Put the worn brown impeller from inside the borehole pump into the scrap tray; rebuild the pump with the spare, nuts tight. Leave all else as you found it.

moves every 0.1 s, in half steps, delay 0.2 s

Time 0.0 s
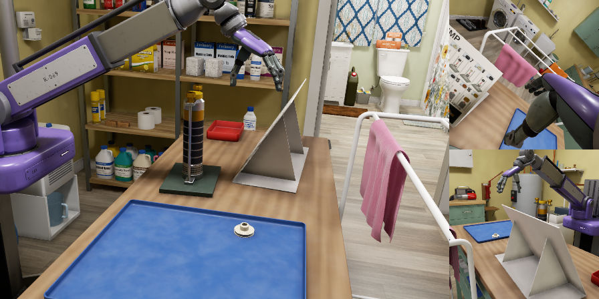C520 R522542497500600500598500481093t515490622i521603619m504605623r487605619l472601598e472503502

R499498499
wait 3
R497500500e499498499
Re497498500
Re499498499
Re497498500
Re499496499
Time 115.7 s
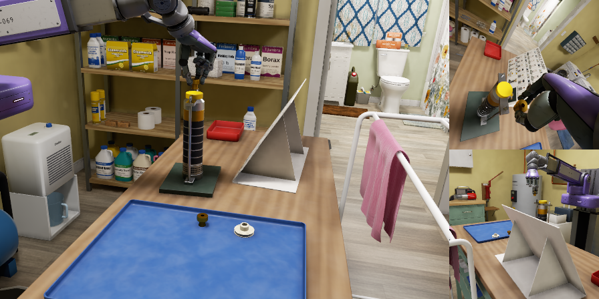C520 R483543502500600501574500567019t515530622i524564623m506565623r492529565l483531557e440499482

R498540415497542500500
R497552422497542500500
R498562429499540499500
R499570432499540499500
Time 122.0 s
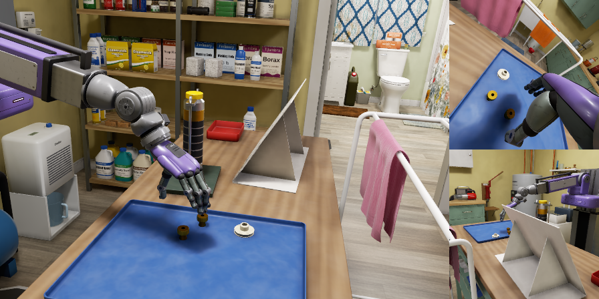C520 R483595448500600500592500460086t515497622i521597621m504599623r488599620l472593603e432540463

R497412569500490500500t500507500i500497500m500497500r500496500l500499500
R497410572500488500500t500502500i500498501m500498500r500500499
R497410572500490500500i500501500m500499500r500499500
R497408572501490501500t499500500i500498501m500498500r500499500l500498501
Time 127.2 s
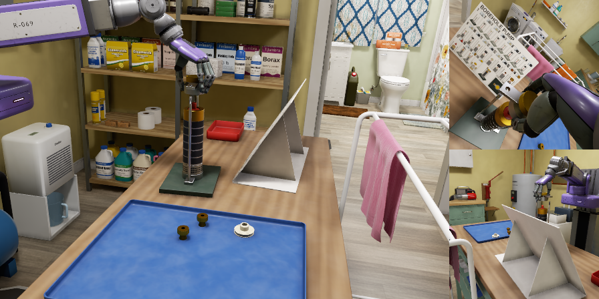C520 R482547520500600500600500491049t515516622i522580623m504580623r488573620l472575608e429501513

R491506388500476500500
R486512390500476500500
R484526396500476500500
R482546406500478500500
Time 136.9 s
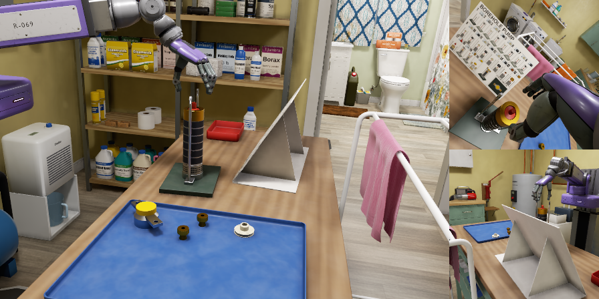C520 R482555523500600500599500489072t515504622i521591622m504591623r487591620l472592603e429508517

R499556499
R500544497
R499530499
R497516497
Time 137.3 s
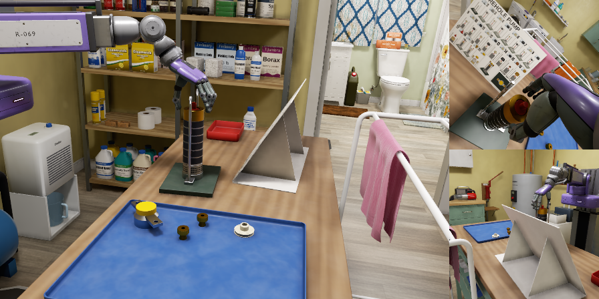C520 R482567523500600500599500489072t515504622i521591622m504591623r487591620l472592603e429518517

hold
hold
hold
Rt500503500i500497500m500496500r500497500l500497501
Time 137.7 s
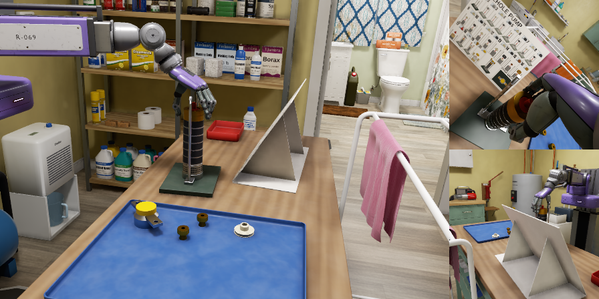C520 R482569523500600500599500489072t515504622i521591622m504591623r487591620l472592603e429519517

Rt500506500i500493500m500493500r500494500l500494502
Rt500509500i500490500m500490500r500491500l500492503
Rt500510500i500489500m500489500r500489500l500492502
Rt500508500m500489500r500489500l500492502
Rt500500501i500498500m500495500r500495500l500492502
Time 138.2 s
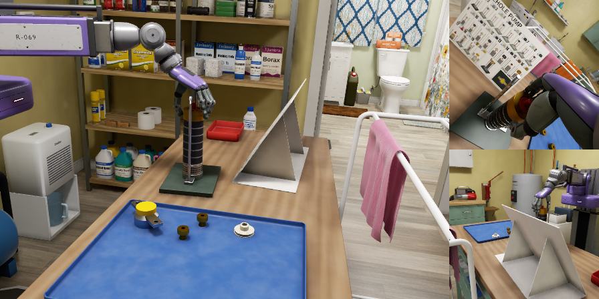C520 R482569523500600500599500489057t515511622i521583623m504583623r488584620l472585606e429519517

R499498499t500502499i500494500m500499499r500496500
Rt501518497i500487500m500496499
Rt503533492i499480498m500492498l501500500
Rt503535490i499479497m500490498
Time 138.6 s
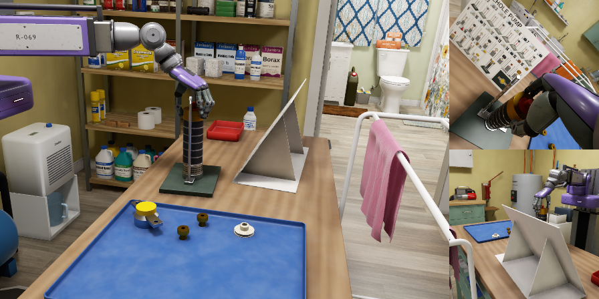C520 R482569523500600500599500489053t515512622i521580623m504580623r488576620l472576607e429519517

Rt503536488i499475495m501487497r500498500l500499500
Rt503536488i499474495m501486497r500495500l500496500
hold
R500498497500500500500
hold
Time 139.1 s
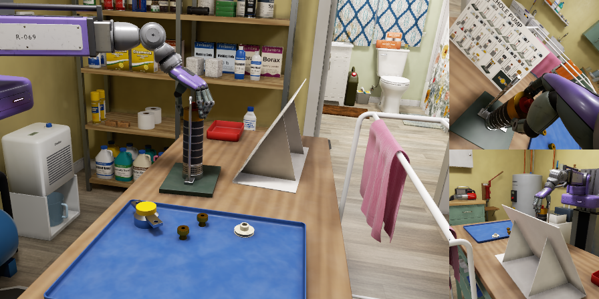C520 R482569523500600500599500489049t515515622i521579623m504579623r488572620l472574608e429519517

R499496499
R499480499
R500460497
R497440497
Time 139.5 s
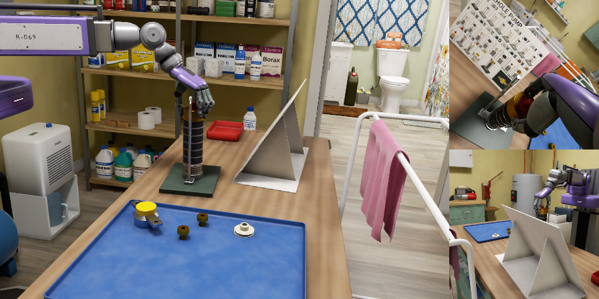C520 R482569523500600500599500489049t515515622i521579623m504579623r488570620l473572607e429518517

R497424497
R497406492
R498400479
R496422446500496500500
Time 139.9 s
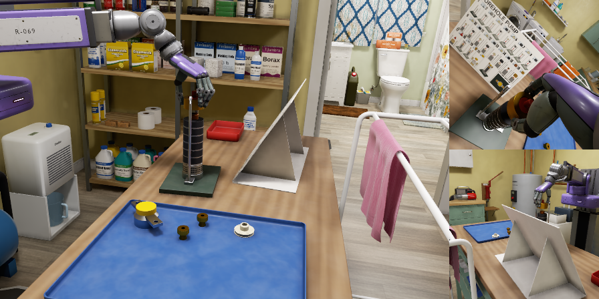C520 R482556523500600500599500489049t515515622i521579623m504579623r488570620l473572607e429507517

R497458414500492500500
R496486391500492500500
R493502386500492500500
R490512386500492500500
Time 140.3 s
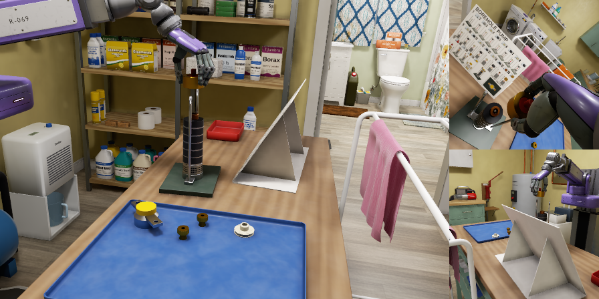C520 R481544511500600500600500492049t515515622i521579623m504579623r488570620l473572607e429499504

R489520390500492500500
R486534396500492500500
R484548401497492500500
R482560406497492500500t501536488
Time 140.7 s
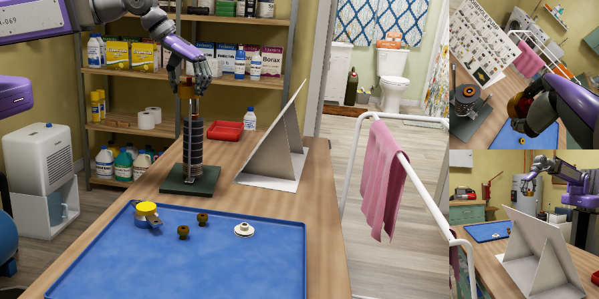C520 R480548488500600501600500498049t515515622i521579623m504579623r488570620l473572607e427503485

R482564408500492500500
R481564410500492500500
R480562411499494499500t503536488r500496499
R475564413499494499500
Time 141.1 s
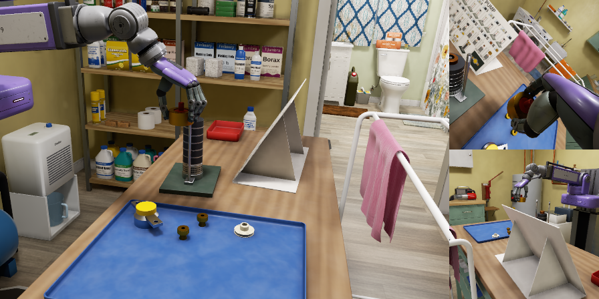C520 R477561469500600501600500504049t514515622i521579623m504579623r487571620l473572607e425514468

R474564414500492500500
R471564414499492501500
R470564416499492501500
R467568416499492501500
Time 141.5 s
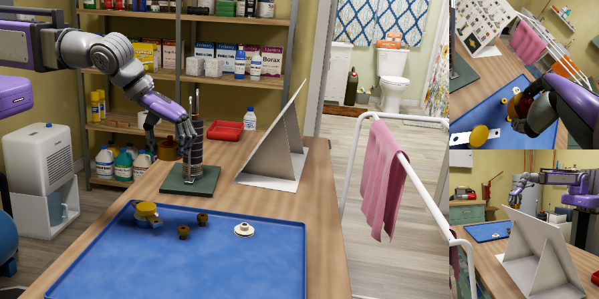C520 R472575451500600501600500510049t514515622i521579623m504579623r487569619l473572607e422526453

R467568419499492499500
R467572424499492499500
R469576434499494501500
R478578454499496501500
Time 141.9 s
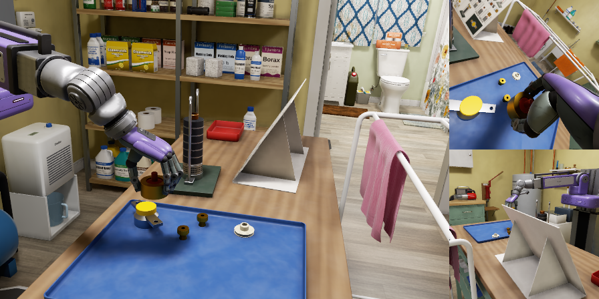C520 R466590434500600501599500516049t514515622i521579623m504579623r487569619l473572607e418538438

R485578472
R493562490500498500500
R497544497
R499520501
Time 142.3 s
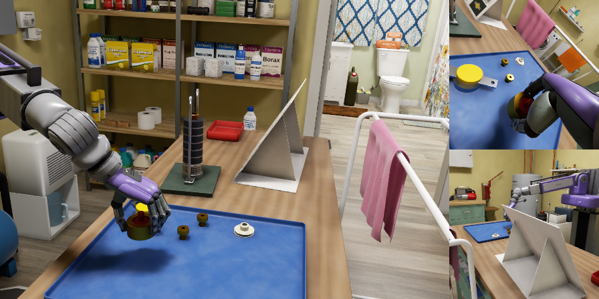C520 R462607426500600500598500518049t514515622i521579623m504579623r487569619l473572607e416551431

Rt503535488i500475496r500498500
R497496500
hold
Rr501501500
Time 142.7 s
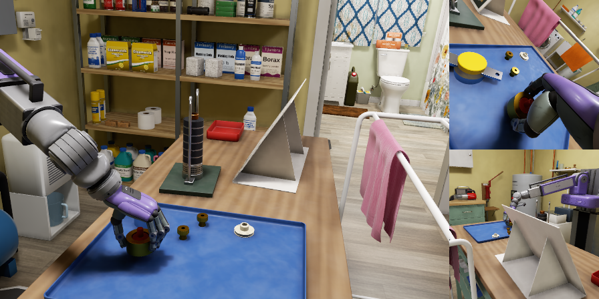C520 R462612426500600501598500519049t514515622i522579623m504579623r487569620l473572607e417554431

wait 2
R500494503t504535488r500497499
hold
R499494501
hold
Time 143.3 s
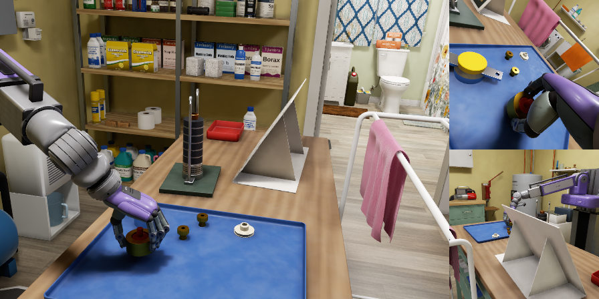C520 R462612426500600501598500519049t515515622i522579623m504579623r488570619l473572607e417554431

hold
R497510500
R499524501
R500526500t503536487i498474495
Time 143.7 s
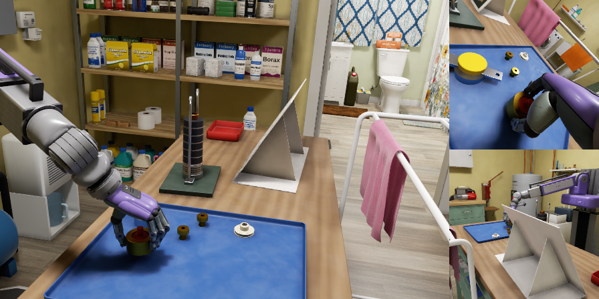C520 R462612426500600501598500519049t515515622i522579623m504579623r487569619l473572607e417555431

R499518501
R497506500
hold
hold
